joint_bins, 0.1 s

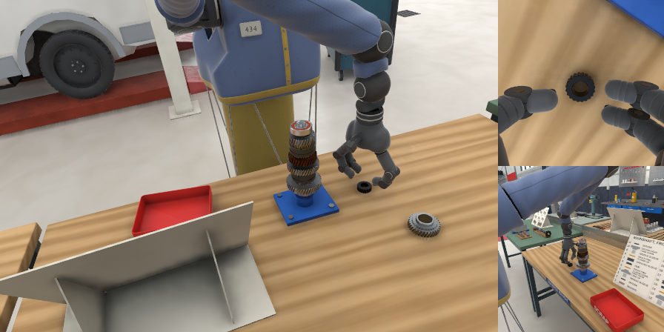R joints 112 5 -121 113 -56 9 -12, 610 111 37, 1 0 -100, -89 -45 -1, 46, tips 0 -35 159, 15 33 160, -15 33 160. Torso joints 609. Base. Camera 1253 -279 631, -81 11 -58, 23 96 -13

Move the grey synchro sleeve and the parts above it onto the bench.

130 129 129 129 127 130 128 78 128 128 128 128 128 128 128 128 128 128 128 128 128
